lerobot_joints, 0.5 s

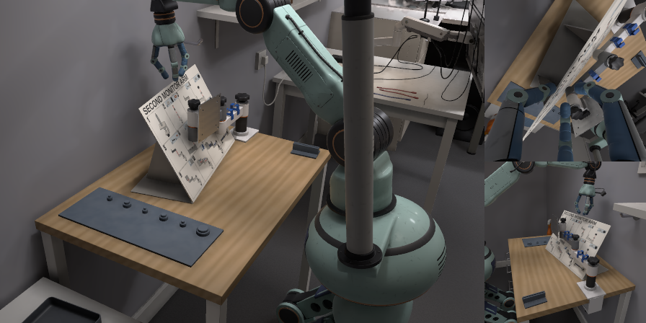R joints 11 34 50 -1 93 156, 556 -121 1073, -13 -3 -99, -96 -23 14, 34, tips 0 -25 147, 21 13 147, -21 12 147. Torso joints 225. Base. Camera -214 1012 1529, 37 -79 -48, -89 -45 5
{"j1.pos": 11.1, "j2.pos": 34.4, "j3.pos": 50.3, "j4.pos": -1.5, "j5.pos": 92.9, "j6.pos": 155.7, "grip.pos": 24, "thumb_x.pos": 0.0, "thumb_y.pos": -25.0, "thumb_z.pos": 146.8, "index_x.pos": 21.5, "index_y.pos": 12.6, "index_z.pos": 147.0, "middle_x.pos": -21.3, "middle_y.pos": 12.5, "middle_z.pos": 146.6, "t1.pos": 225.0, "forward.pos": 0.0, "left.pos": 0.0, "turn_left.pos": 0.0}

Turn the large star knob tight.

{"j1.pos": 15.1, "j2.pos": 33.4, "j3.pos": 50.8, "j4.pos": -0.2, "j5.pos": 91.5, "j6.pos": 151.8, "grip.pos": 57, "thumb_x.pos": 0.0, "thumb_y.pos": -50.3, "thumb_z.pos": 146.9, "index_x.pos": 43.9, "index_y.pos": 25.6, "index_z.pos": 147.0, "middle_x.pos": -43.8, "middle_y.pos": 25.5, "middle_z.pos": 146.6, "t1.pos": 225.0, "forward.pos": -0.1, "left.pos": 0.2, "turn_left.pos": 0.0}
